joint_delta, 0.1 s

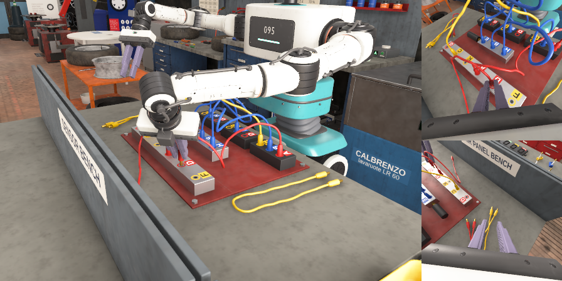R joints 91 89 -81 109 102 -67 -15, 479 -383 1053, 46 32 -83, 57 -82 0, 30. L joints 84 19 -84 35 119 -103 -113, 537 136 962, -40 -47 -78, -74 67 -2, 13. Torso joints 386. Base. Camera 890 836 1342, -49 -77 -41, -85 53 1

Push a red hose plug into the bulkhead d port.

R500499500500499500501500 L490494501487494505487487 B500500500
